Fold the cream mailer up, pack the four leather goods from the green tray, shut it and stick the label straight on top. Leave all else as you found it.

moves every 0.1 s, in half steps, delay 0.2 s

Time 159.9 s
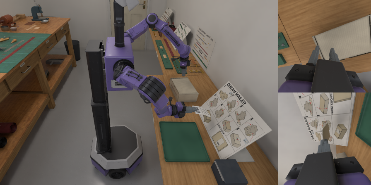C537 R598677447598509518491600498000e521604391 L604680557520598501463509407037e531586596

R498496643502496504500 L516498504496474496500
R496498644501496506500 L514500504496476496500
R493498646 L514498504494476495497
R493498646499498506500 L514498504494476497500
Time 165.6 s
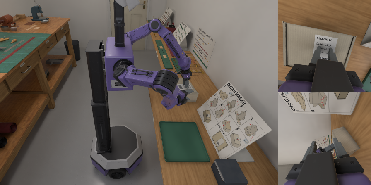C537 R599677483578515561483598498070e536602403 L604692532526596503514500401028e535588570

L498512500
hold
L498506500
L490496499
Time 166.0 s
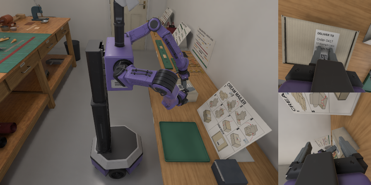C537 R599677483578515561483598497094e536602403 L601693532526596503514500401028e535587569

L480486498
L466488494
L457494493
L462510496
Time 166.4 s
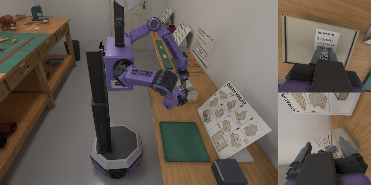C537 R599677483578515561482598497094e536602403 L600693532526597503514500401028e534586569

L478518497
L492518499
hold
hold
